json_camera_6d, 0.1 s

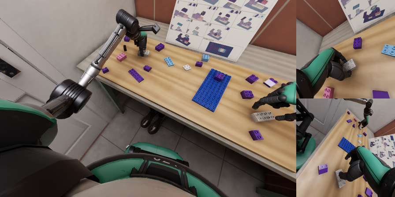R 385 43 334, 5 48 88, -80 -51 32, 32, tips 15 14 124, 15 79 125, 6 43 74, -10 40 66, -21 39 60. L -26 -267 590, 5 49 87, -23 86 -47, 17, tips 15 -24 125, 15 -69 126, 6 -43 74, -10 -40 66, -22 -39 60. Base. Camera 422, -4 -49 -87
{"right": {"position": [0.385, 0.043, 0.334], "rotation": [-0.599, 0.715, -0.360, -0.799, -0.508, 0.321], "gripper": 0.032, "thumb": [0.015, 0.014, 0.124], "index": [0.015, 0.079, 0.125], "middle": [0.006, 0.043, 0.074], "ring": [-0.010, 0.040, 0.066], "little": [-0.021, 0.039, 0.060]}, "left": {"position": [-0.026, -0.267, 0.590], "rotation": [0.973, 0.175, -0.152, -0.227, 0.855, -0.466], "gripper": 0.017, "thumb": [0.015, -0.024, 0.125], "index": [0.015, -0.069, 0.126], "middle": [0.006, -0.043, 0.074], "ring": [-0.010, -0.040, 0.066], "little": [-0.022, -0.039, 0.060]}, "base": [0.000, 0.000, 0.000]}

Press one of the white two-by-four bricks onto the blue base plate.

{"right": {"position": [0.385, 0.043, 0.334], "rotation": [-0.599, 0.715, -0.360, -0.799, -0.508, 0.321], "gripper": 0.032, "thumb": [0.015, 0.015, 0.124], "index": [0.015, 0.079, 0.125], "middle": [0.006, 0.044, 0.074], "ring": [-0.010, 0.040, 0.065], "little": [-0.021, 0.039, 0.060]}, "left": {"position": [-0.026, -0.267, 0.590], "rotation": [0.973, 0.175, -0.152, -0.227, 0.855, -0.466], "gripper": 0.001, "thumb": [0.015, -0.029, 0.125], "index": [0.015, -0.064, 0.126], "middle": [0.006, -0.044, 0.074], "ring": [-0.010, -0.040, 0.066], "little": [-0.021, -0.039, 0.059]}, "base": [0.000, 0.000, 0.000]}
